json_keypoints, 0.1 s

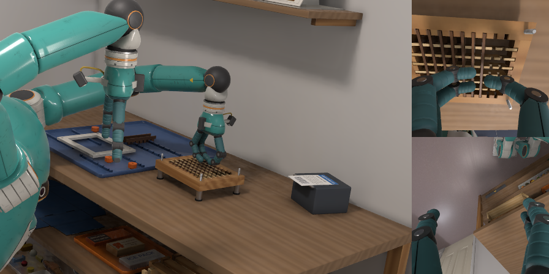R 292 -329 270, 0 0 -100, 0 100 0, 126, tips 0 -75 146, 12 74 147, -12 74 147. L 594 166 76, 0 0 -100, 45 -89 0, 11, tips 0 14 130, 12 -14 131, -12 -14 131. Base. Camera 177 -1576 637, 22 94 -26, 97 -20 11
{"right": {"points": [291.9, -328.7, 389.6, 292.0, -401.7, 269.6, 292.0, -255.6, 269.6], "thumb": [0.0, -74.9, 145.6], "index": [11.5, 73.6, 146.7], "middle": [-11.5, 73.6, 146.7]}, "left": {"points": [594.3, 166.0, 195.7, 601.0, 152.3, 75.7, 587.2, 179.8, 75.7], "thumb": [0.0, 13.8, 129.6], "index": [11.5, -14.0, 131.0], "middle": [-11.5, -14.1, 131.0]}, "base": [0.0, 0.0, 0.000]}

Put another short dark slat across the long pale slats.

{"right": {"points": [291.8, -328.7, 389.6, 291.9, -401.8, 269.6, 291.9, -255.7, 269.6]}, "left": {"points": [589.2, 181.9, 216.7, 595.7, 168.8, 96.7, 582.5, 195.0, 96.7], "thumb": [0.0, 14.1, 129.3], "index": [11.5, -12.7, 130.7], "middle": [-11.5, -12.7, 130.7]}, "base": [-0.2, -0.1, 0.000]}
